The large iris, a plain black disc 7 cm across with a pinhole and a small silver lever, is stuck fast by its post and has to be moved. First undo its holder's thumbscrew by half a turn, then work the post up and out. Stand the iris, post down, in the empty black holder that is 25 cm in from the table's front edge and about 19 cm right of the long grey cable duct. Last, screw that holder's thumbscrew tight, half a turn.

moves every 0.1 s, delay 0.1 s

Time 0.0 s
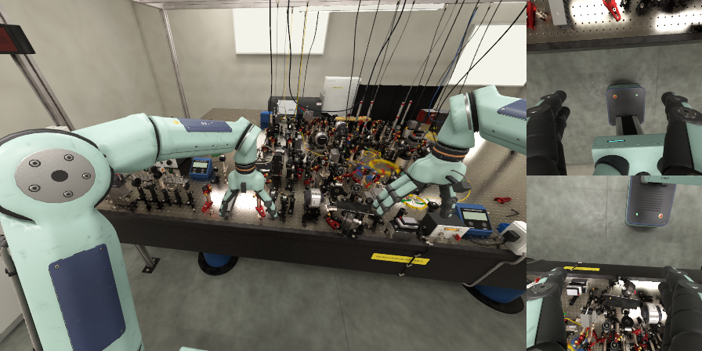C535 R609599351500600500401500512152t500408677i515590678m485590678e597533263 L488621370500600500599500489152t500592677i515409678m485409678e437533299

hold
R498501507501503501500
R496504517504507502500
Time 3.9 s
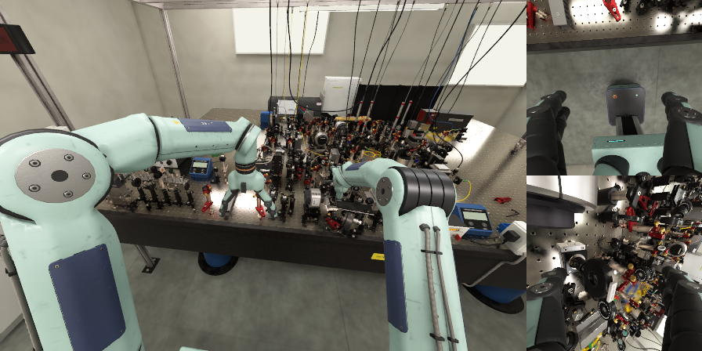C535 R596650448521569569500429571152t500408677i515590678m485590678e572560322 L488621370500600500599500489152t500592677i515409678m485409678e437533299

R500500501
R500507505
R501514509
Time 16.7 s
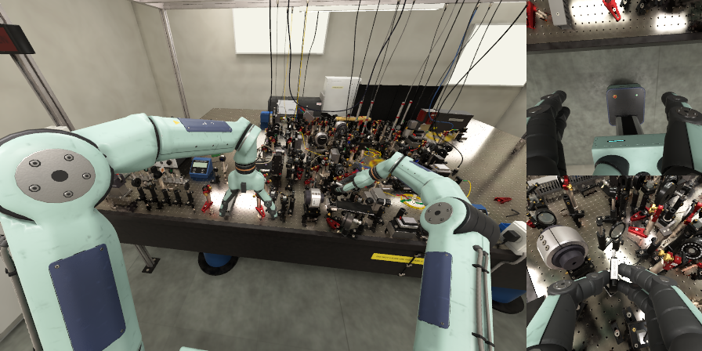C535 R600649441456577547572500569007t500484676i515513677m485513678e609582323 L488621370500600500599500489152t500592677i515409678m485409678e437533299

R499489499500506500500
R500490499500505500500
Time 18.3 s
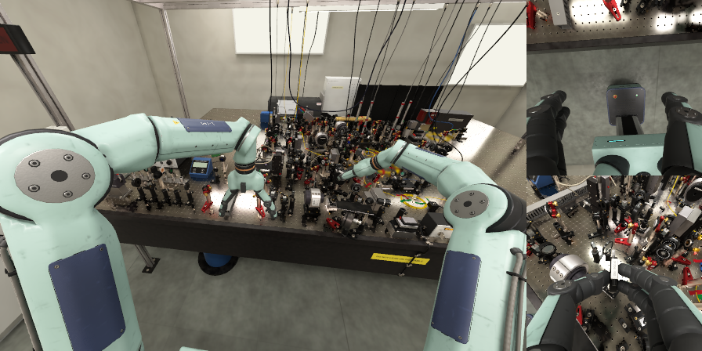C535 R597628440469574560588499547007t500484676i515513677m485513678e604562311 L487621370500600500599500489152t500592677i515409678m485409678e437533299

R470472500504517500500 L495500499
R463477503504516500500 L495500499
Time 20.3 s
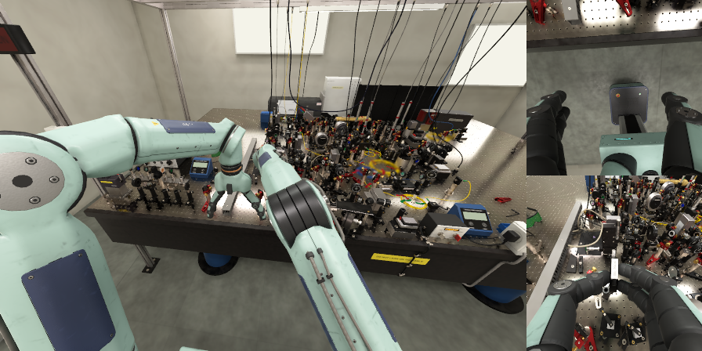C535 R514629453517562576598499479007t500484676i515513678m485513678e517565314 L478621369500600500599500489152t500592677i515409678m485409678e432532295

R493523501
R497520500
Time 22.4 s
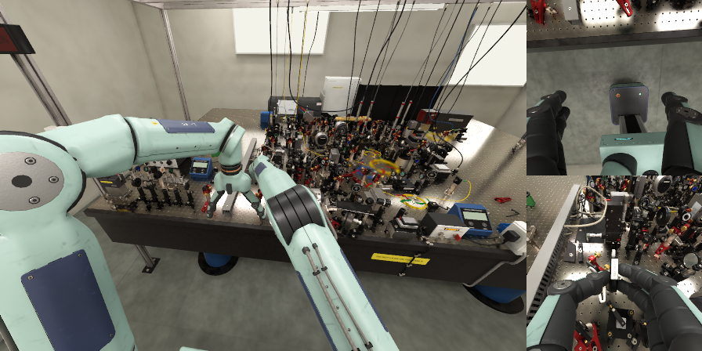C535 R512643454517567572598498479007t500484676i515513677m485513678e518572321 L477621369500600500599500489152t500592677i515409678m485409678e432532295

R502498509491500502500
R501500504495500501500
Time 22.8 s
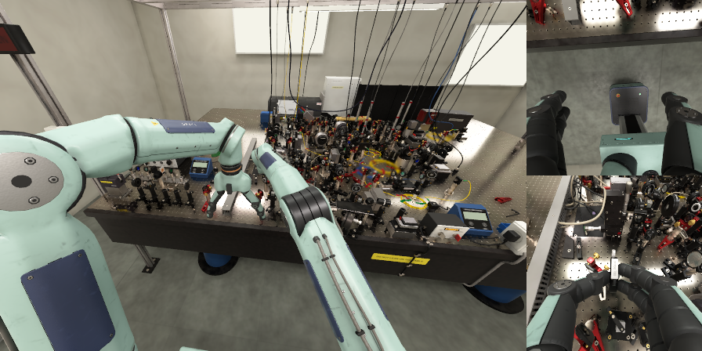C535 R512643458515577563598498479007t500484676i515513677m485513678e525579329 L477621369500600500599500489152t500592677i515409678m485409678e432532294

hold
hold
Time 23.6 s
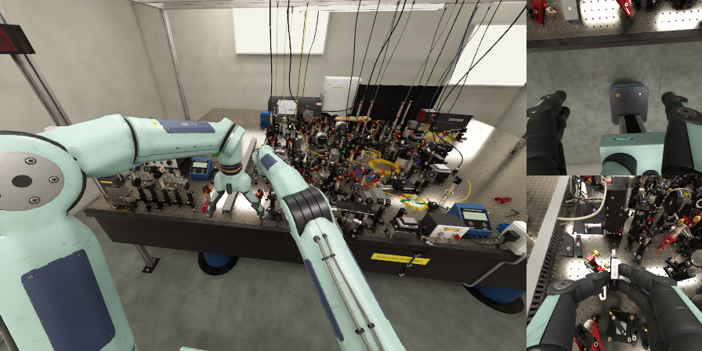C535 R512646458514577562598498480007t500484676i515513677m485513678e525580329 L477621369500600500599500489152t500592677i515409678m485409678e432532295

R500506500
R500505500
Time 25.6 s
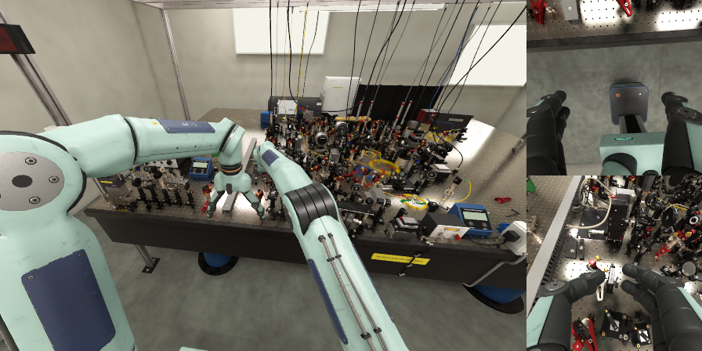C535 R513637457513574566599493488030t500472676i515524678m485525678e526575327 L477621369500600500599500489152t500592677i515409678m485409678e432532295

R503481499504487492500t500488500i500513500m500512500
R503488501504486491500t500488500i500513500m500512500
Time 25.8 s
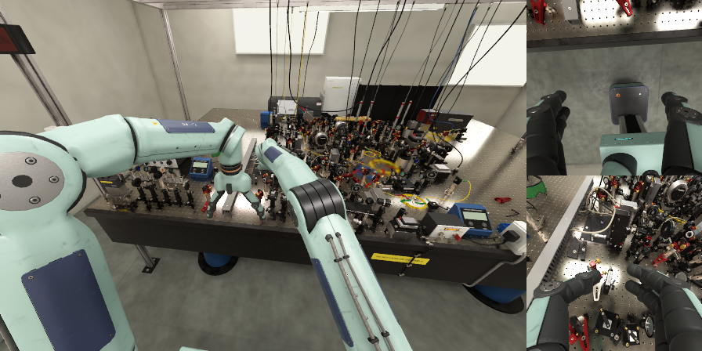C535 R514632457511572569599488497044t500465676i515532678m485532678e528570324 L477621369500600500599500489152t500592677i515409678m485409678e432532295

R503493501504485491500t500488500i500512500m500512500
R504495502505484491500t500488500i500512500m500512500
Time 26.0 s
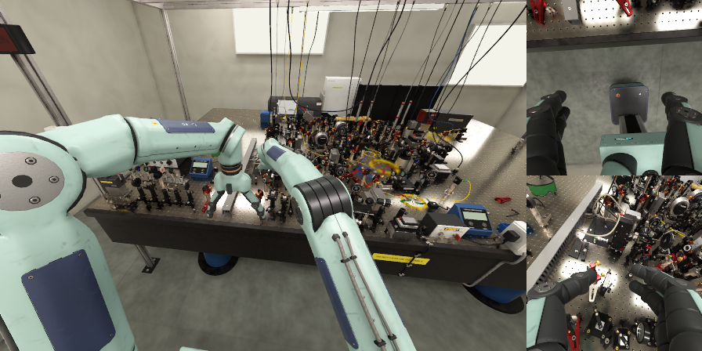C535 R514630457508569572598481507059t500458677i515539678m485539678e530567323 L477621369500600500599500489152t500592677i515409678m485409678e432532295

R503495502505484491500t500488500i500512500m500512500
R503494502505484491500t500488500i500512500m500513500
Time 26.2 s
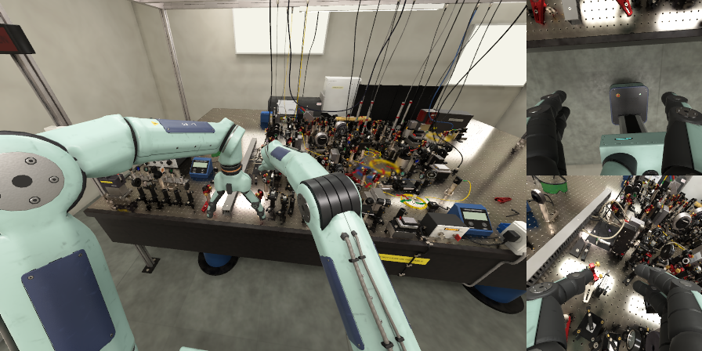C535 R515629458504566575595474518073t500451676i515546678m485546678e532564321 L477621369500600500599500489152t500592677i515409678m485409678e432532295

R503495502505484491500t500488500i500512500m500513500
R504495502505484491500t500488500i500512500m500512500
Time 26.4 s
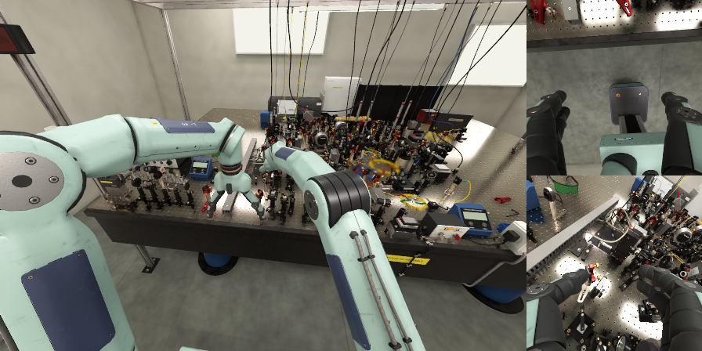C535 R515628458498562578589465530091t500442677i515555678m485555678e537561321 L477621369500600500599500489152t500592677i515409678m485409678e432532295

R504495502505484491500t500488500i500512500m500512500
R504496502504485491500t500488500i500512500m500512500
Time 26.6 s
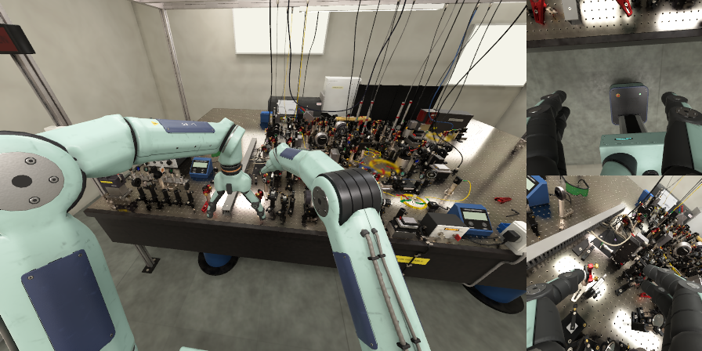C535 R516627459494560580584460536101t500436677i515560678m485560678e539560320 L477621369500600500599500489152t500592677i515409678m485409678e432532295

R504495502504485491500t500487500i500512500m500512500
R504495502505484491500t500489500i500512500m500512500
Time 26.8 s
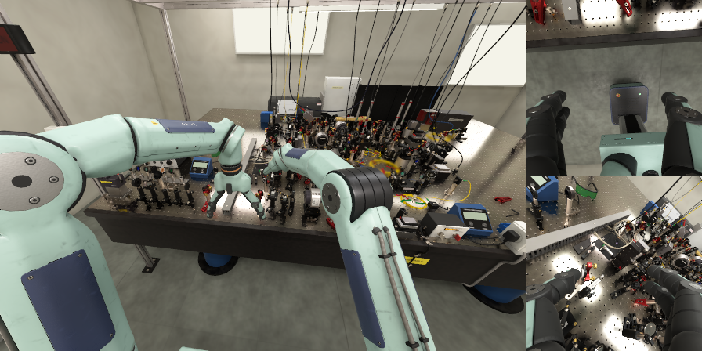C535 R516625459489558581575452545120t500427677i515569678m485569679e547559321 L477621369500600500599500489152t500592677i515409678m485409678e432532295

R504495502505484491500t500490500i500512500m500512500
R503495502504484491500t500490500i500512500m500511500
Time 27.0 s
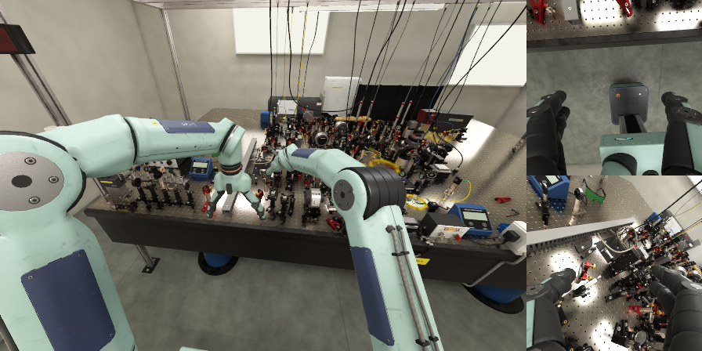C535 R517625459484556581568446550131t500422677i515575678m485575679e550559321 L477621369500600500599500489152t500592677i515409678m485409678e432532295

R503494503504484491500t500490500i500511499m500511499
R504495503505484491500t500491500i500510500m500510500
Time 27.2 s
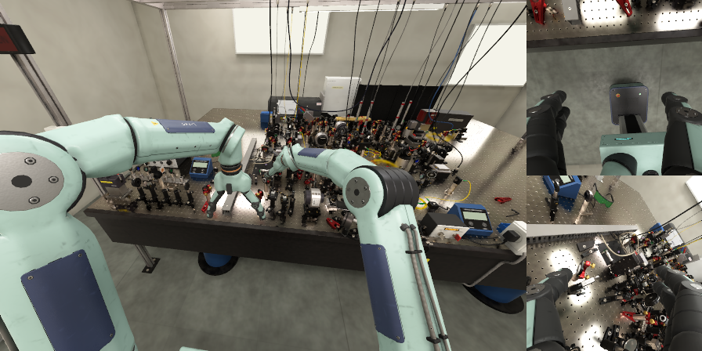C535 R517623460479555581558440556144t500416677i515583678m485582679e556559322 L477621369500600500599500489152t500592677i515409678m485409678e432532295

R504495503505484491500t500494500
R504495503505484491500i500503500m500503500
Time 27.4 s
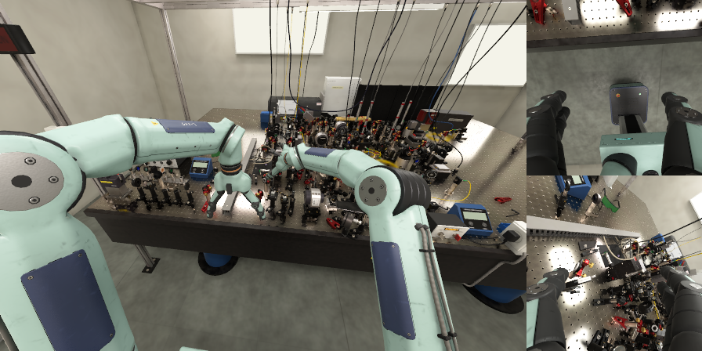C535 R518622461472554580544433560152t500409677i515590678m485591678e567562325 L477621369500600500599500489152t500592677i515409678m485409678e432532295

R504495503505484491500
R504495503505484491500
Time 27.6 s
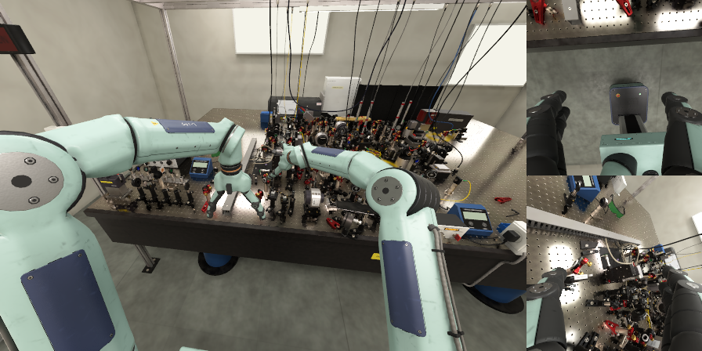C535 R518621461468553579535430562152t500408677i515590678m485591678e571564326 L477621369500600500599500489152t500592677i515409678m485409678e432532295

R503494503504483491500
R503494503504483491500
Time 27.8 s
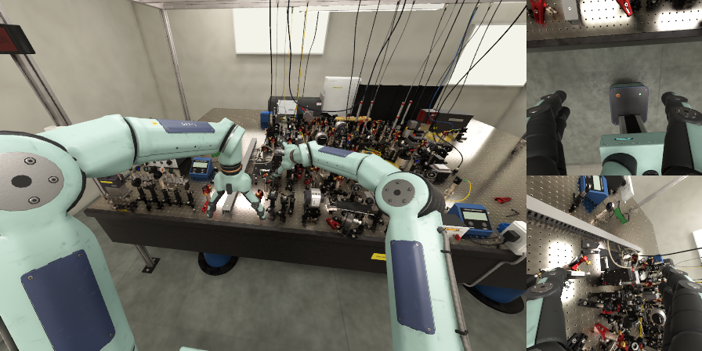C535 R519620462463553577523425563152t500408677i515590678m485590678e578568327 L477621369500600500599500489152t500592677i515409678m485409678e432532295

R503496503505484491500
R501500502505484491500
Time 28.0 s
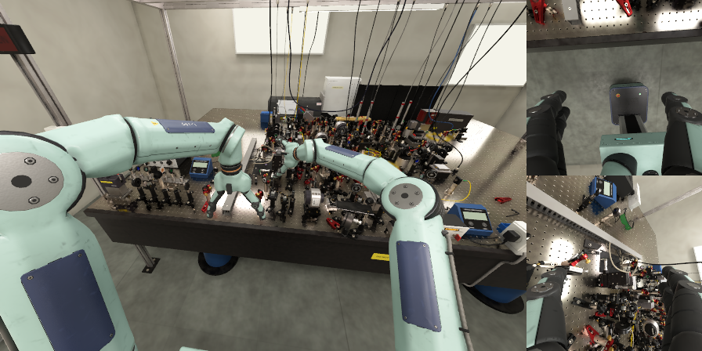C535 R520619462458553573510422562152t500408677i515590678m485590678e583573330 L477621369500600500599500489152t500592677i515409678m485409678e432532295

R498506501505484491500
R495516500505484491500
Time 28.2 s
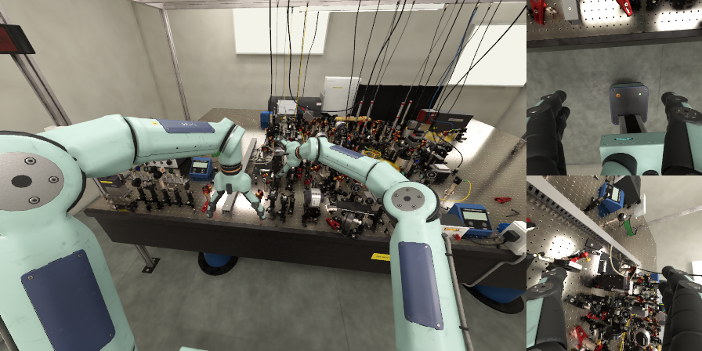C535 R520619463453554570498420560152t500408677i515590678m485590678e586578332 L477621369500600500599500489152t500592677i515409678m485409678e432532295

R493523500505484491500
R491528500505484491500
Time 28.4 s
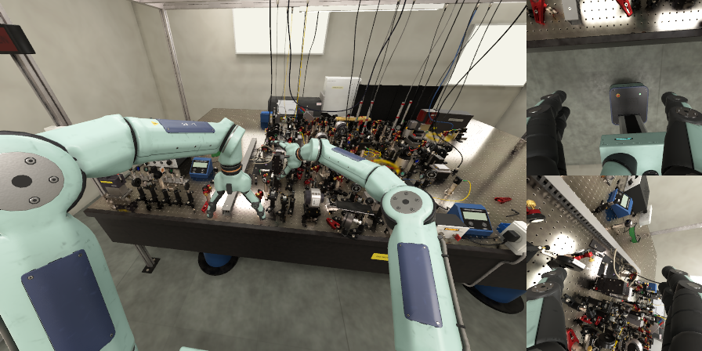C535 R518623463449555566486418556152t500408677i515590678m485591678e588583334 L477621369500600500599500489152t500592677i515409678m485409678e432532295

R490529499505484491500
R491528499504486492500
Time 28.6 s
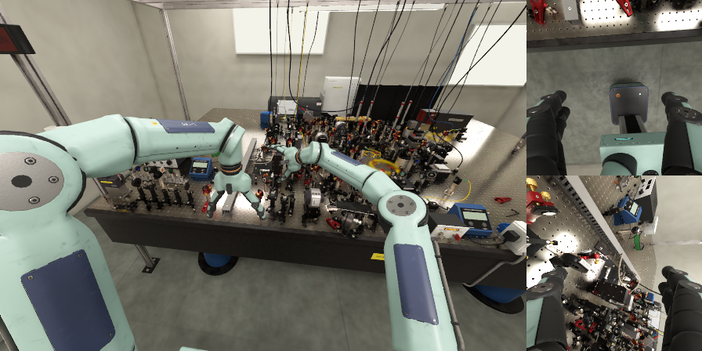C535 R516629462445556562474418551152t500408677i515590678m485591678e588589336 L477621369500600500599500489152t500592677i515409678m485409678e432532295

R492526499503489494500
R493524499502493496500
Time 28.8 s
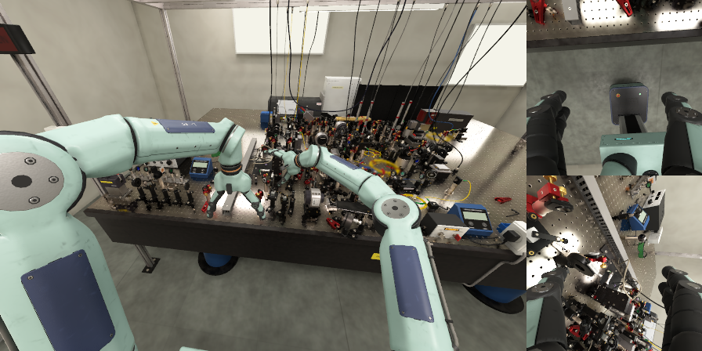C535 R515635462442557558465418546152t500408677i515590678m485590678e587594338 L477621369500600500599500489152t500592677i515409678m485409678e432532295

R495521499502495497500e501516505
R497520499501496498500
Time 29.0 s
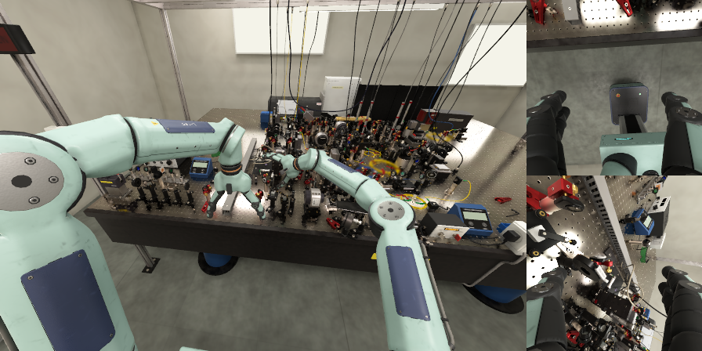C535 R513641462441558556460419542152t500408677i515590678m485590678e587599340 L477621369500600500599500489152t500592677i515409678m485409678e432532295

R498519499501497499500
R498517499501498499500
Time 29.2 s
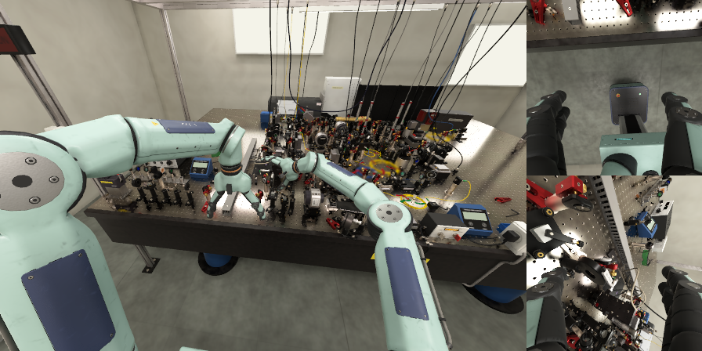C535 R513644462440558555458419541152t500408677i515590678m485590678e587601341 L477621369500600500599500489152t500592677i515409678m485409678e432532295

R498513499500499499500
R498508499500499499500
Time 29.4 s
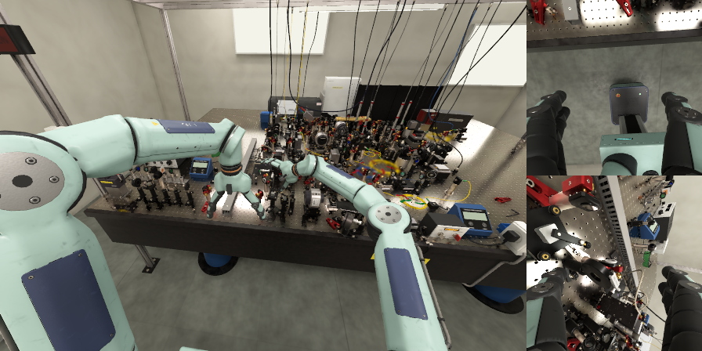C535 R512648461440558555457419540152t500408677i515590678m485590678e587603341 L477621369500600500599500489152t500592677i515409678m485409678e432532295

hold
hold
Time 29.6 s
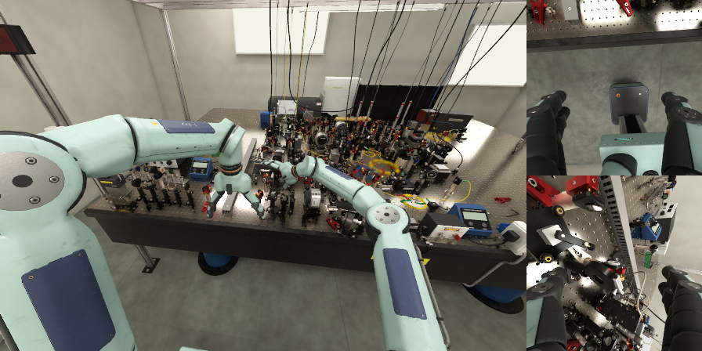C535 R512649461440559554457419539152t500408677i515590678m485590678e587604341 L477621369500600500599500489152t500592677i515409678m485409678e432532295

hold
R497507509
R494513517
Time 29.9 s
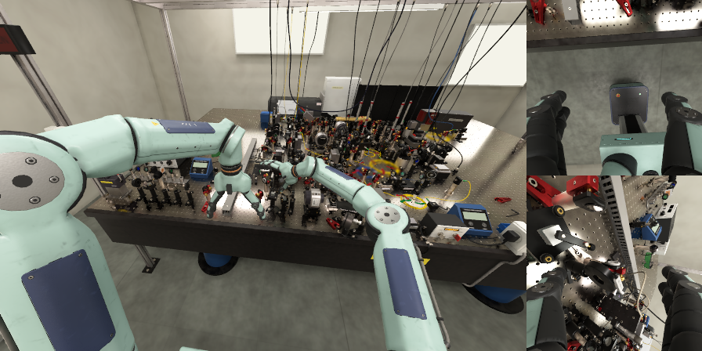C535 R512649461440559555457419539152t500408677i515590678m485590678e587604341 L477621369500600500599500489152t500592677i515409678m485409678e432532295

R493510516
R495498509
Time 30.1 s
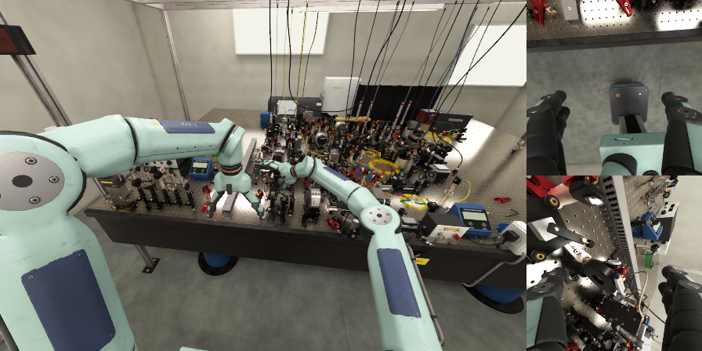C535 R510653466440559554457419540152t500408677i515590678m485591678e580609344 L477621369500600500599500489152t500592677i515409678m485409678e432532294

R497493502
R498493498t500503501
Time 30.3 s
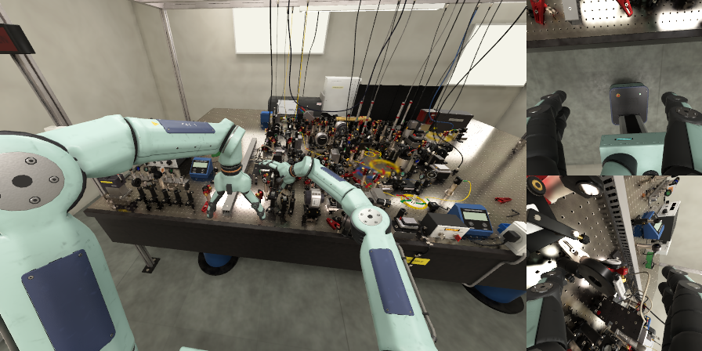C535 R510652467440559554457419540152t500406676i515590678m485591678e578610344 L477621369500600500599500489152t500592677i515409678m485409678e432532294

R498494497t500505502
R499494496t500506502
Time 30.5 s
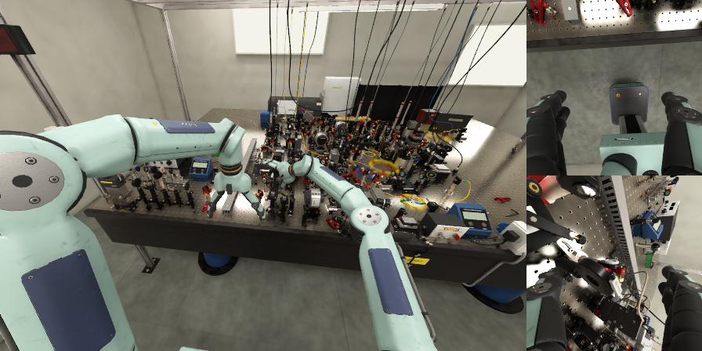C535 R509651467440559554457419540152t500404675i515590678m485591678e578609344 L477621369500600500599500489152t500592677i515409678m485409678e432532295

R499494497t500507503 L500500499
R500494497t500508503
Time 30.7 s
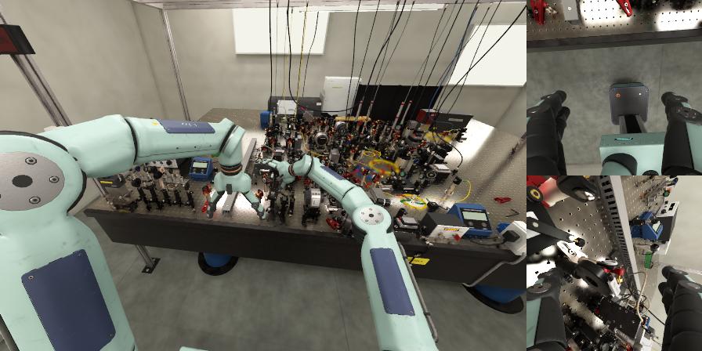C535 R509650466440559554457419540152t500404675i515590678m485591678e579608344 L477621369500600500599500489152t500592677i515409678m485409678e432532295

R500493498
R501492499t500509504
